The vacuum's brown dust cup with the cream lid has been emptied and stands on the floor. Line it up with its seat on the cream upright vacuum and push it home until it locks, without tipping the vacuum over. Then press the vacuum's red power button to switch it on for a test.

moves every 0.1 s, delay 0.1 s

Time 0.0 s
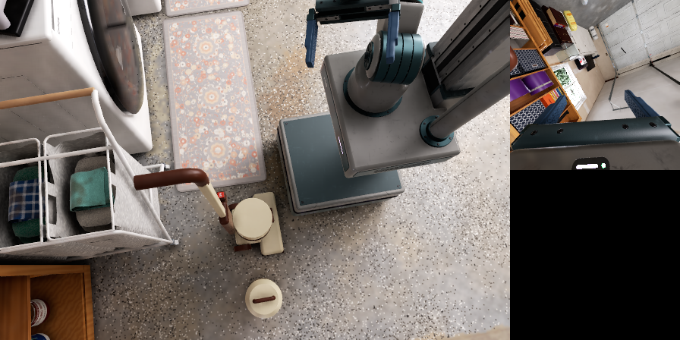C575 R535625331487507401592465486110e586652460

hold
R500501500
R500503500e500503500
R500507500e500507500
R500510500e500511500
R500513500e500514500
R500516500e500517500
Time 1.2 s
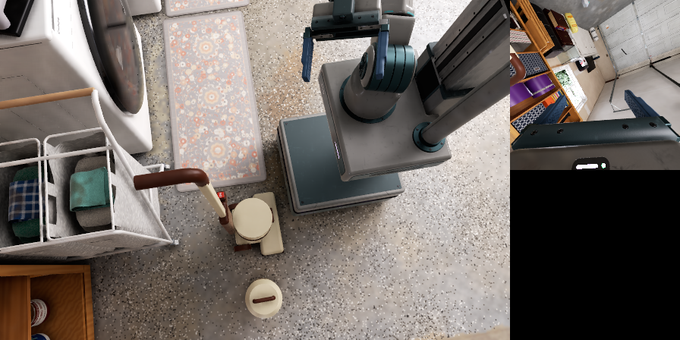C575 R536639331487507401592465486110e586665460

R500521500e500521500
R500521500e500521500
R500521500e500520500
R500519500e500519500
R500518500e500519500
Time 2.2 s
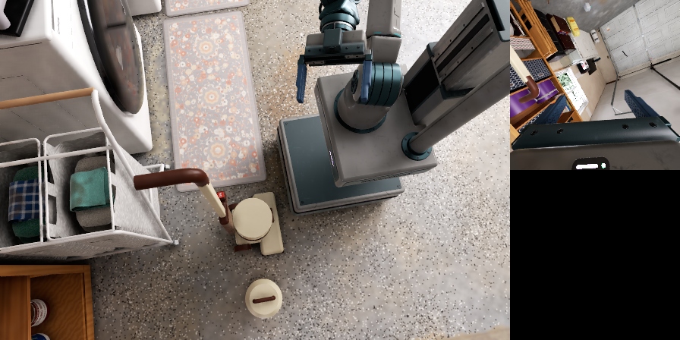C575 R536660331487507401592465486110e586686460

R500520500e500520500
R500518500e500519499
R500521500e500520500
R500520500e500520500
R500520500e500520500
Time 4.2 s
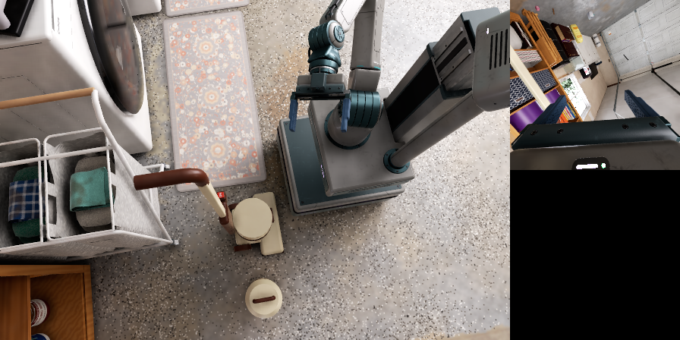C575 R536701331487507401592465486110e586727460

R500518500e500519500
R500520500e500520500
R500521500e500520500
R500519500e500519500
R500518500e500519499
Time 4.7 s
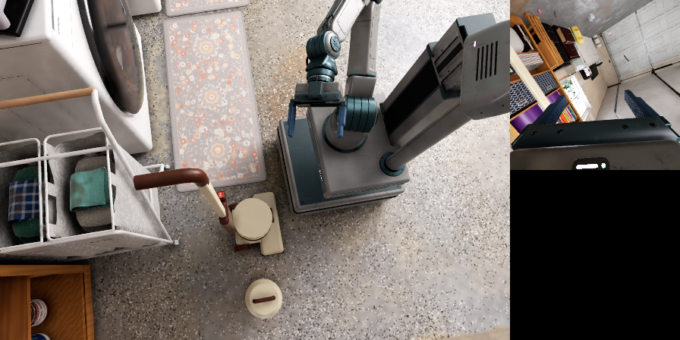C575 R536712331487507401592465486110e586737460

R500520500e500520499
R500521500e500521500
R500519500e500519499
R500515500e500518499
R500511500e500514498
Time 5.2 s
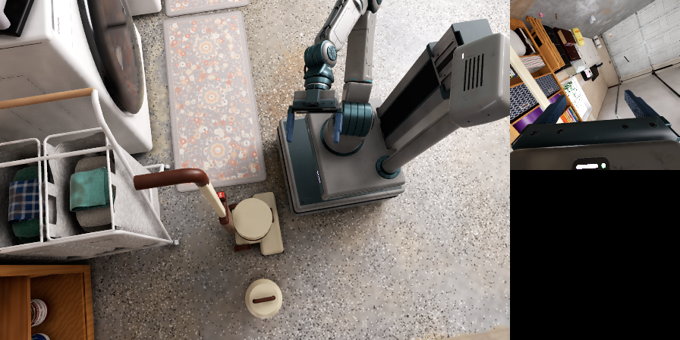C575 R536722331487507401592465486110e586747460

R500508500e499510499
R500505499e500504500
hold
hold
hold
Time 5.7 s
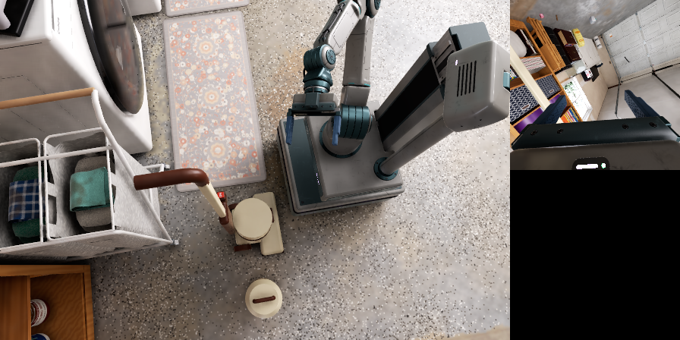C575 R536725331487507401592465486110e586751460

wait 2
R499500499501500501500
R498500497502500502500
R497500495502500502500
R496499493503501503500
R495499492504501504500
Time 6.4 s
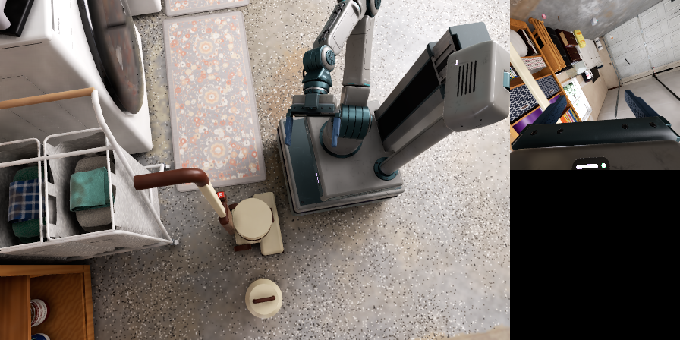C575 R535725330487508401593467485110e585749459

R495499489505501506500
R494499487506501506500
R493499485507501507500e500476485
R492499484507500508500e500475483
R492500481508500509500
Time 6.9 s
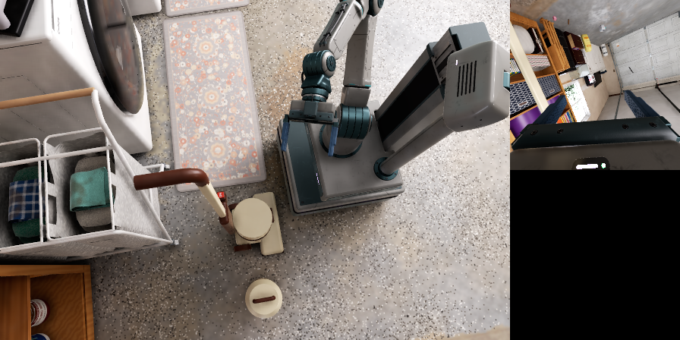C575 R531725323484517403596480480110e585737451

R491501478509500510500
R490502476510500510500
R490502475511499511500
R490503472512499512500e499468467
R490505469512498512500e500467463
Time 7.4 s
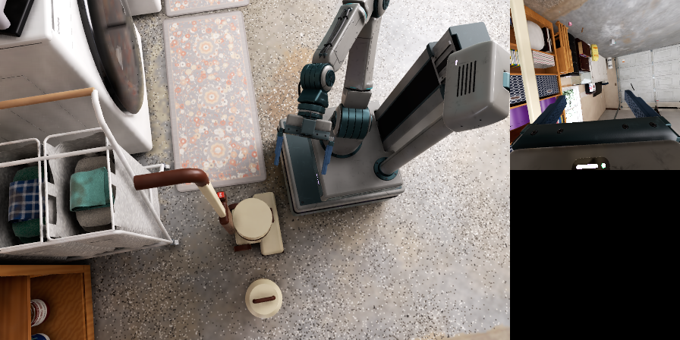C575 R527725313480530406598499479110e583725441

R490507467512498513500
R490508465513497513500
R490511463514496514500
R490514461514496514500
R490517460515495514500e497475448
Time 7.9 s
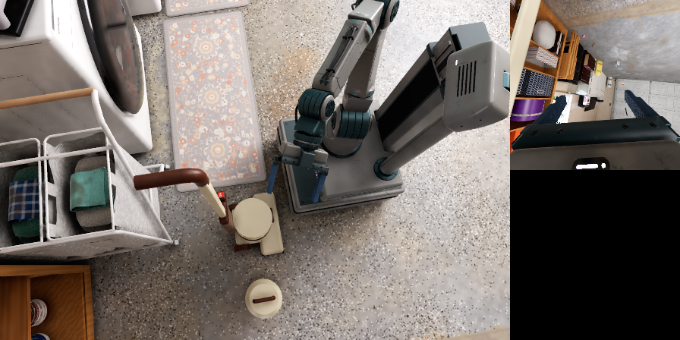C575 R522729295476546414596526487110e581709420

R491519458515494514500e498478444
R492523456516493514500
R492526456516492514500
R493530456516491514500
R494534456516491514500
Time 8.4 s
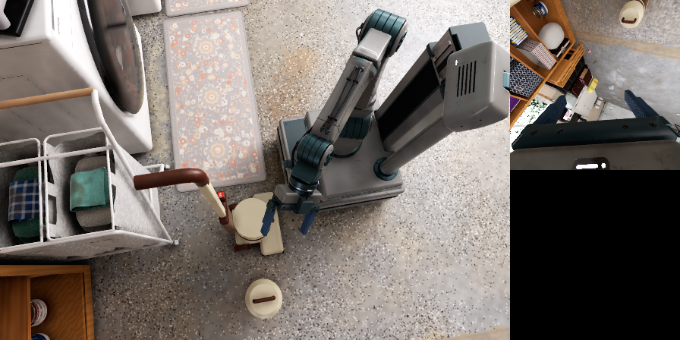C575 R517739273472562427586550509110e579699391

R495537456516490513500
R495541457517489512500
R496544459517489512500
R497547460516488512500
R498550462516488511500
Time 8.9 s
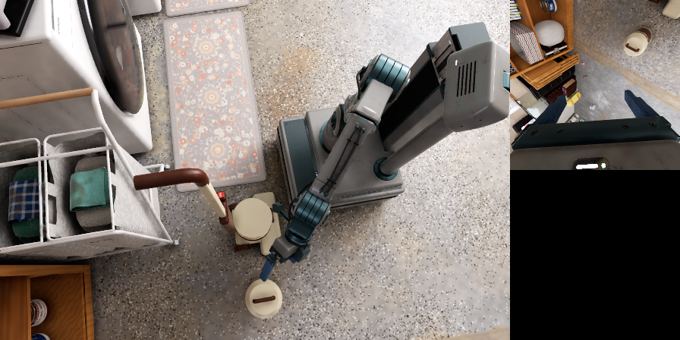C575 R514759251468575442568561541110e577698359

R498553465516488510500
R500555467516487509500
R500557471515487508500
R502559473515487508500
R503559476515487507500
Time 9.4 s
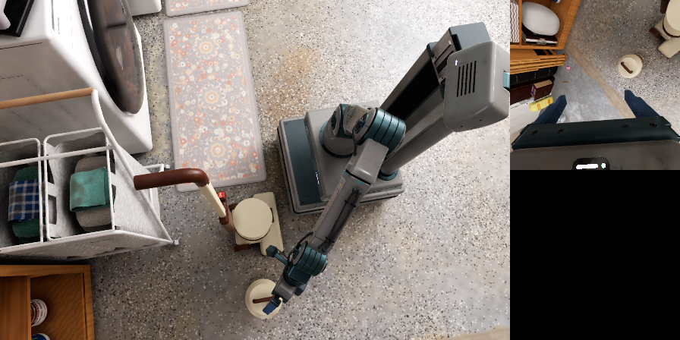C575 R514787233466584458545554571110e574708330

R503559480514487506500
R503559484514487506500
R503558486513487505500e501533462
R505557488512488504500
R504555492512489504500
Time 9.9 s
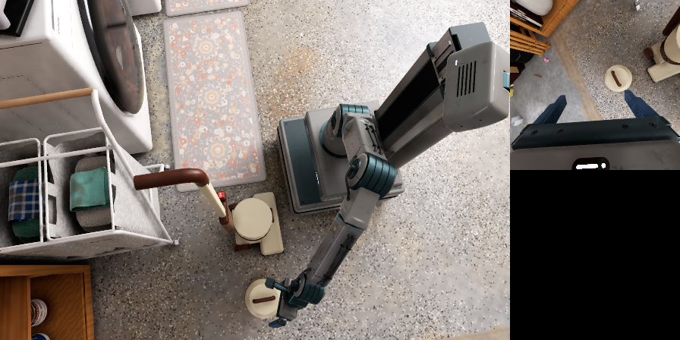C575 R515818222464589472520536591110e573724307

R505553495511489503500
R505551497510490503500
R504547498509490502500
R505545500509491502500
R503540502508492501500
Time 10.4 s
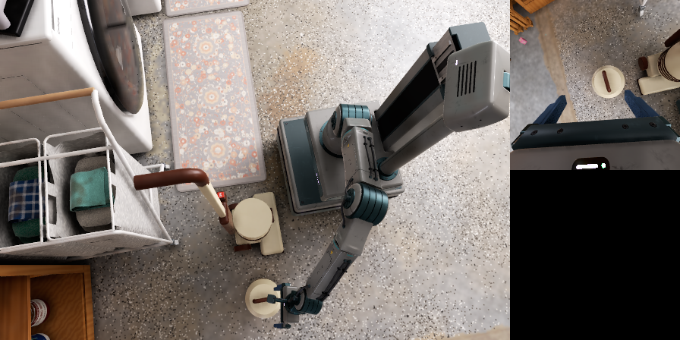C575 R518845219463592484501518598110e572741293

R505537502507493501500
R503532502506494501500
R504528503506494501500
R503523503505495500500
R502519503504496500500
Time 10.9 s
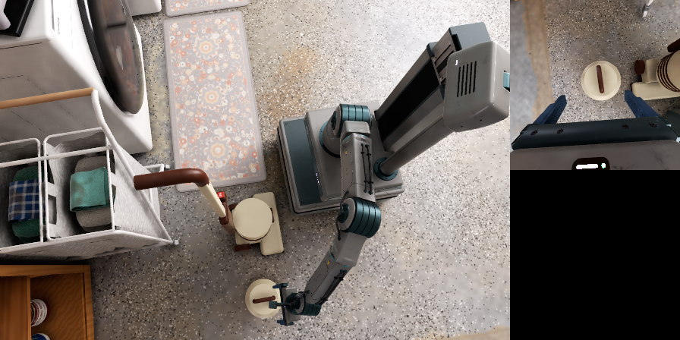C575 R519864220463592491488505599110e571754287

R501515502503497500500
R501510502
R501504501
hold
R500500500
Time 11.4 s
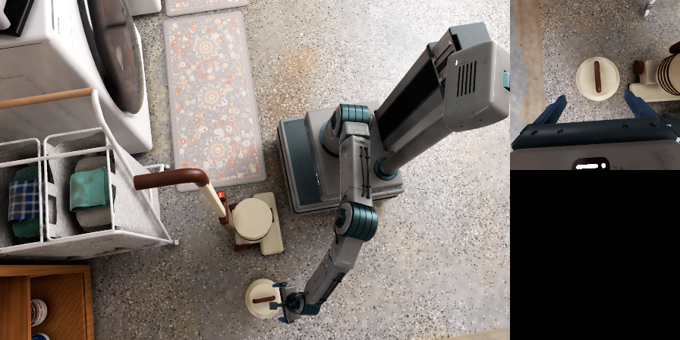C575 R520870221463593494484500599110e571758285

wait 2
R491512501500499500482
R482524501500499500460
R474535502501500500460
R474537501500500501488
R477537501
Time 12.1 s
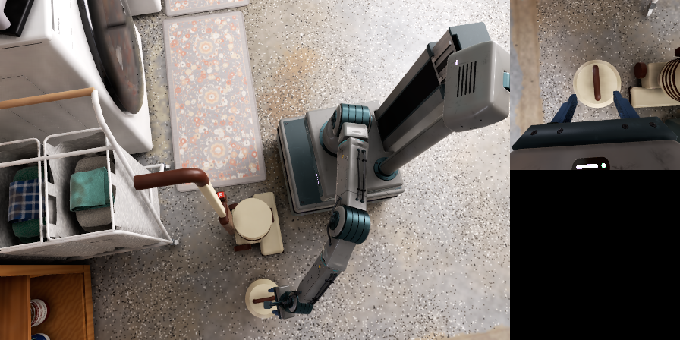C575 R514879222463593494483500599068e566765283

R483531499
R487525498
R491521499
R495513499
hold
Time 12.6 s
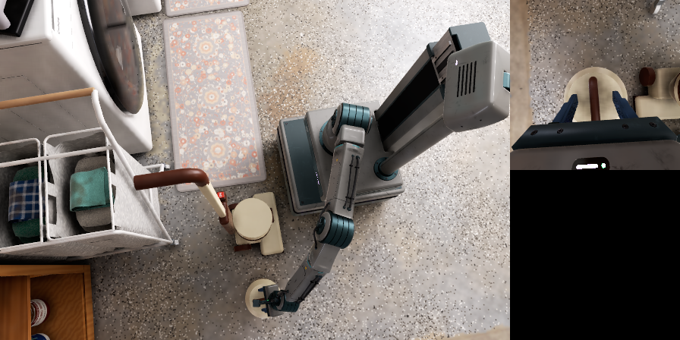C575 R505895222463593494483499599065e560781281

R500500500
R500499500500500500460
R500499500500500500460
R500500500500500500460
R500500500500500500470
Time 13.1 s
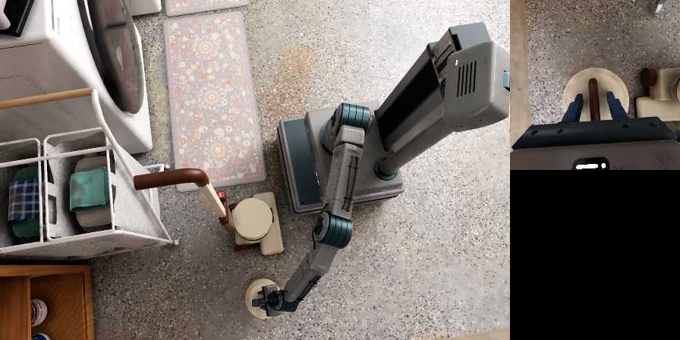C575 R505896221463593494483500599029e559782281

hold
hold
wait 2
R500486500
R500470500
R500451500
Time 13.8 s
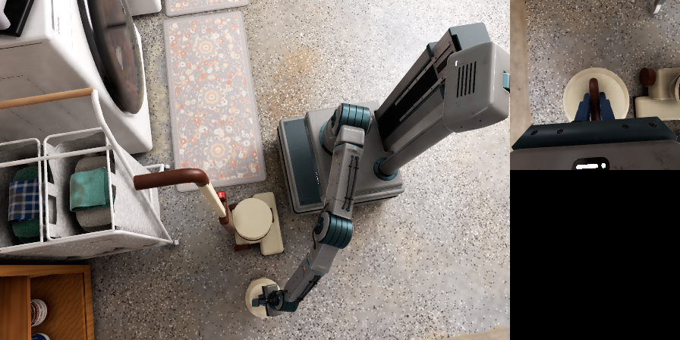C575 R505893222463593494483499599016e559781281

R500442502
R500438507
R499440512
R498442517
R497443520
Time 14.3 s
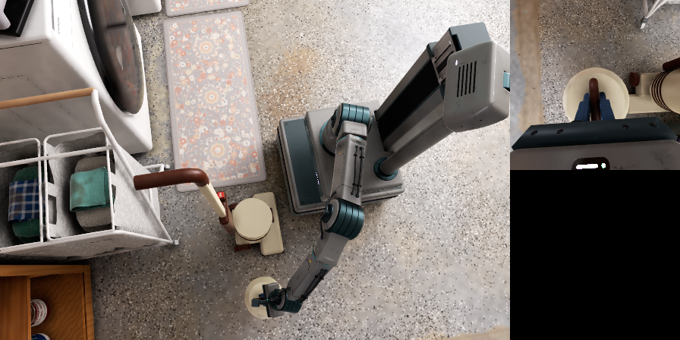C575 R505865225463593494483500598016e561758287

R497444522
R497444522
R497444522
R497443522
R497444523
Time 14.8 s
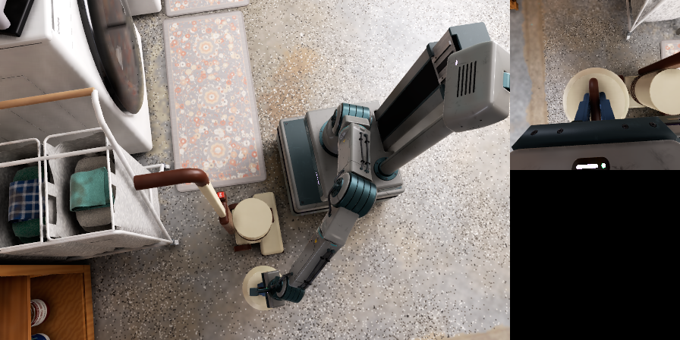C575 R504837236463593494483499599016e564734300

R497444523
R497445524
R498447527
R498454535
R499464543
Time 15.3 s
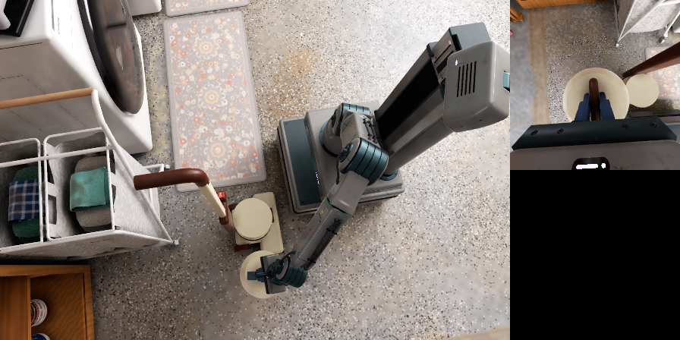C575 R502809250463593494483499599016e566716317

R499478551500501500500
R499490556
R499499558
R498502556
R496503549
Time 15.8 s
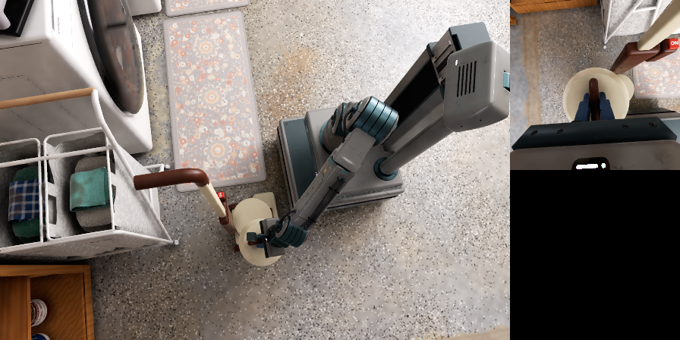C575 R502803277463593494483500599016e570704338

R494503542
R493504536
R491504534
R491503530
R492502525
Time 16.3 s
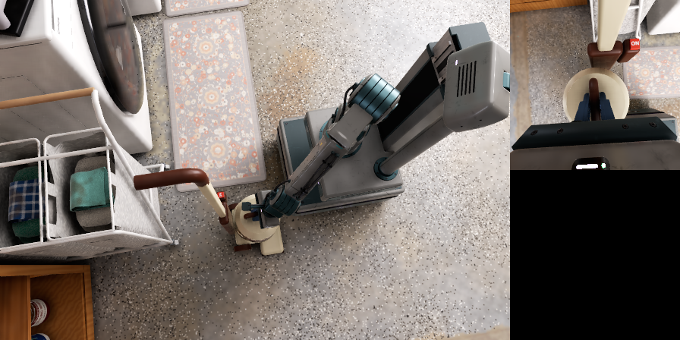C575 R498806297463593494484500599016e570700351

R496500514
R499499505
hold
hold
R497501500
R495504499
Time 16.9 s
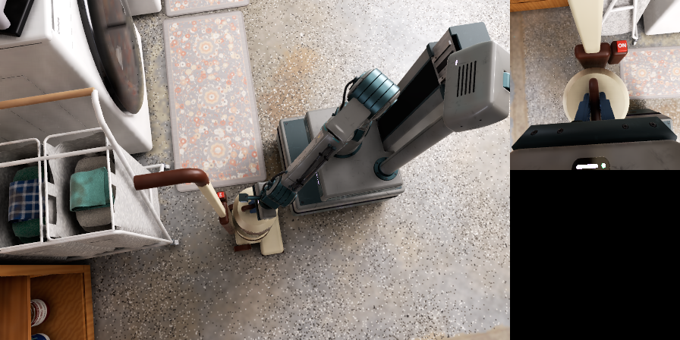C575 R497806302463593494484500599016e570699354

R494505499
R495505499
R497506500
R499507500
R501507501
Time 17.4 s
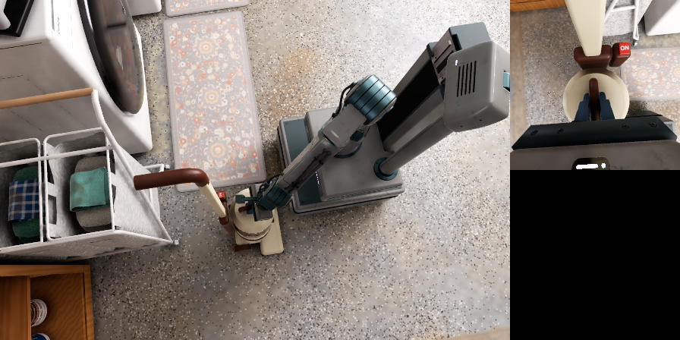C575 R494810302463593494484500599016e568700350

R500508501
R501509500
R501511500
R501512500
hold
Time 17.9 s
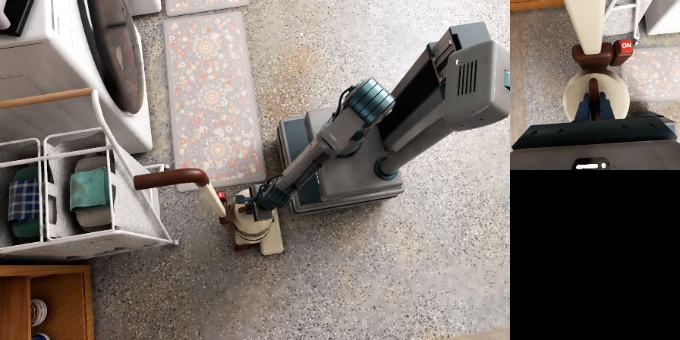C575 R494812302463593494484500599016e567701348

hold
R501506501
R501500501
R502497500
R502494500
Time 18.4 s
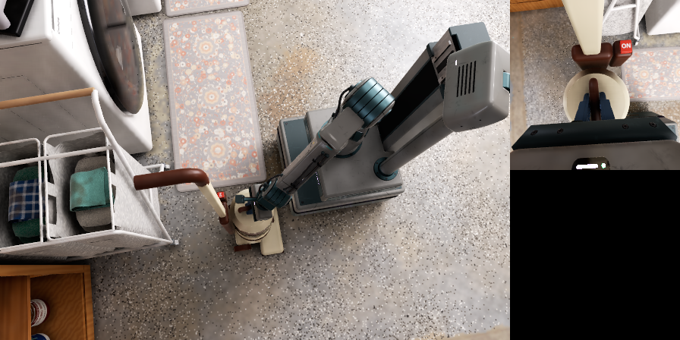C575 R494812302463593494484500599016e567701349

hold
hold
R502495500500500500529
hold
hold
hold
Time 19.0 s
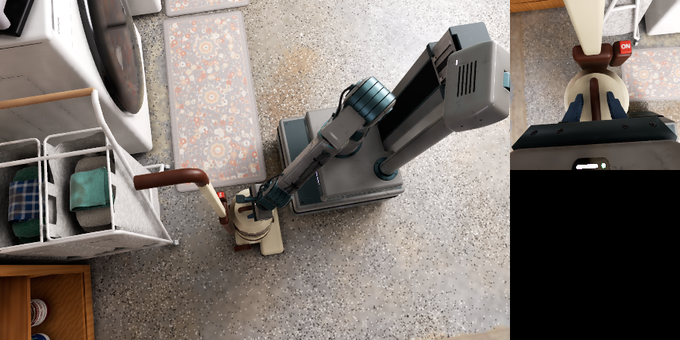C575 R494811302463593494484500599045e568701349

R500498500
R501487500
R501474500500499500496
R499464502500497500500
R494464504500493501489
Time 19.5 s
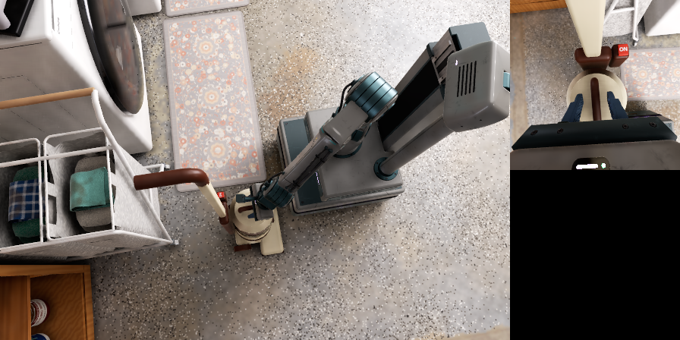C575 R494804302463593494483500599041e570699356

R486477507499488502500
R480493510499484502492
R477501512499482502500
R477502511499481502491
R477502511498481502500
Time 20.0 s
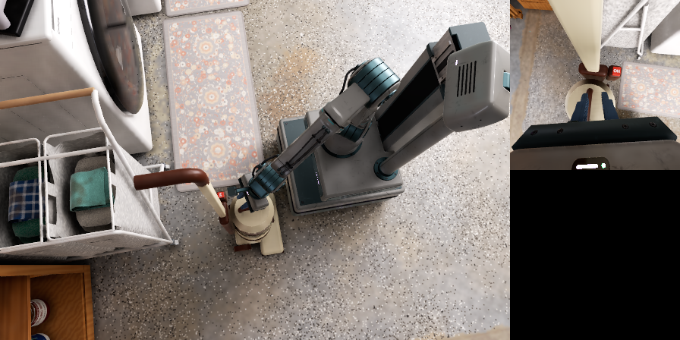C575 R487796306463592484462500593024e570698360

R477502511498481503493
R477501512498481503500
R477502511499482503494
R479503508499484503500
R482506505499486502500
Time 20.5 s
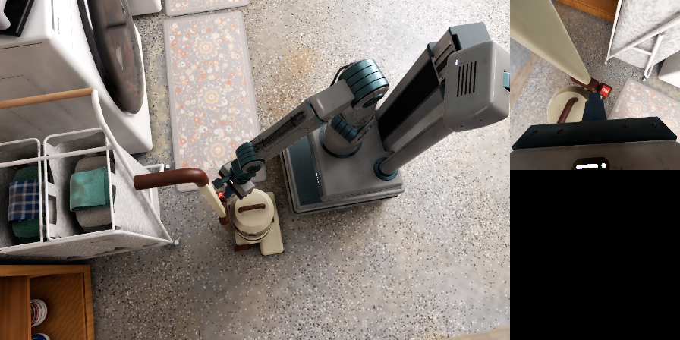C575 R475797312466589470434500575000e564699360

R486511501499491501500e484506491
R489515496500495501500
R495516495
R498515499
R500513500
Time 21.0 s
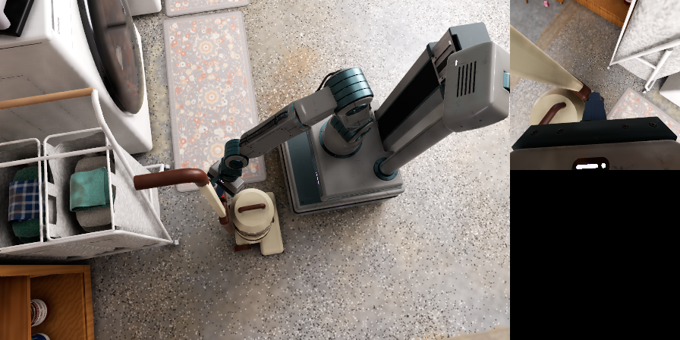C575 R468803312469588465424499565000e556702356

R500511500
R500506500
R500501501
R500494501
R500487500
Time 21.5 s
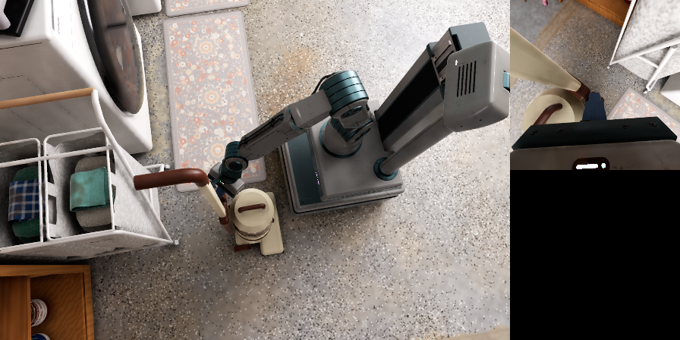C575 R468807312469588465424499565000e554703355

R501484500
R500485500
R500491500
hold
hold
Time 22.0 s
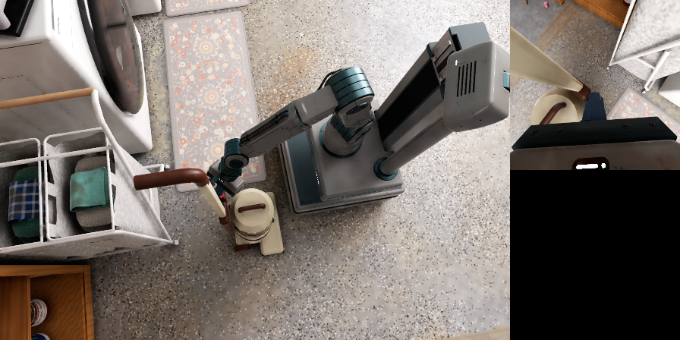C575 R468801312469588465424499565000e557702357

hold
R507491508500500500510
R515482516500500500540
R525475525499500500539
R531475529500500500540
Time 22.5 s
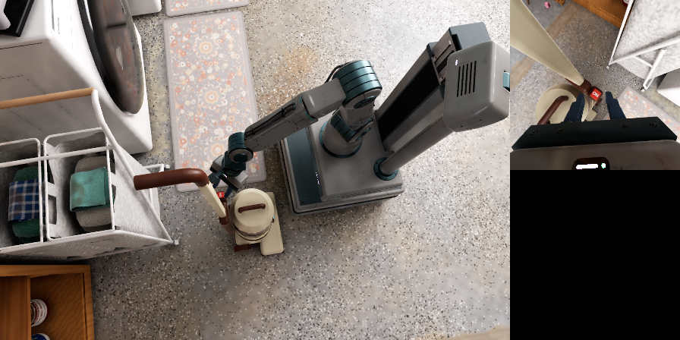C575 R472796316469588465424499565049e561700360

R534474532500500500540
R533476529501500500532
R527481524
R519487517
R510494509500500499500
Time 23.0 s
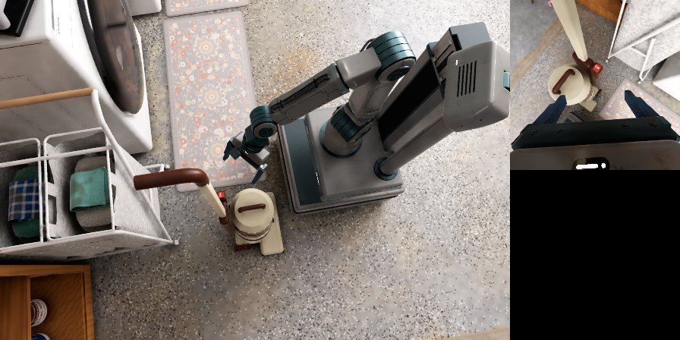C575 R488784330468588465424499565110e581697377

hold
hold
R500500500
hold
hold
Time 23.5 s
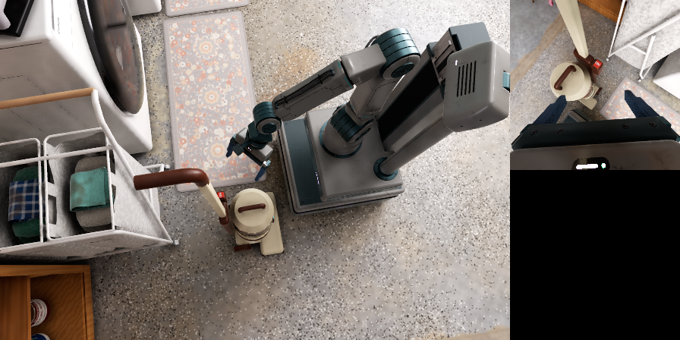C575 R490783332469588465424499565110e584697379

hold
hold
hold
hold
hold
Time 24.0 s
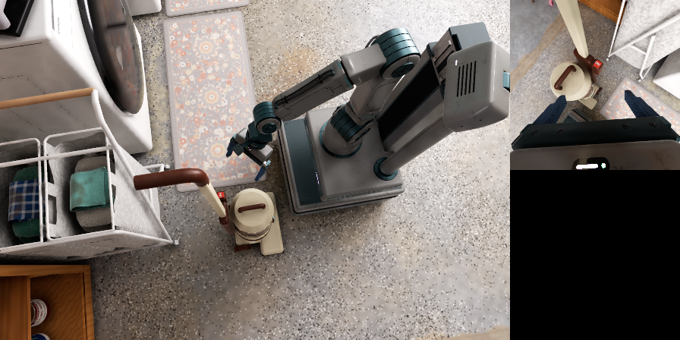C575 R490783332469588465424499565110e584697379

done
